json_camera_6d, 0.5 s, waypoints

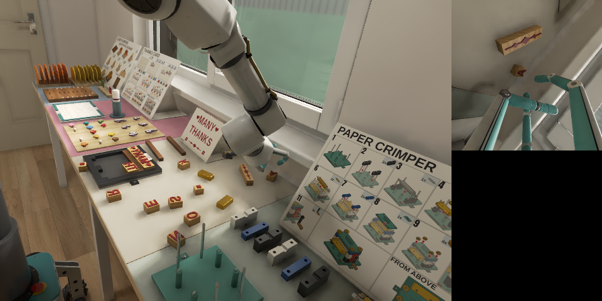R 141 44 900, 36 28 89, 39 -91 12, 55, tips 0 53 155, 21 12 200, -21 12 200. Base. Camera 495, 9 -89 -44
{"arm": {"position": [0.141, 0.044, 0.900], "rotation": [-0.847, -0.303, 0.437, 0.390, -0.912, 0.124], "gripper": 0.055, "thumb": [0.000, 0.053, 0.155], "index": [0.021, 0.012, 0.200], "middle": [-0.021, 0.012, 0.200]}, "base": [0.000, 0.000, 0.000]}

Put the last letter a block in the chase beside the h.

{"arm": {"position": [0.137, 0.082, 0.919], "rotation": [-0.846, -0.300, 0.441, 0.391, -0.911, 0.129], "gripper": 0.056, "thumb": [0.000, 0.054, 0.154], "index": [0.022, 0.012, 0.200], "middle": [-0.021, 0.012, 0.200]}, "base": [0.000, 0.001, 0.000]}
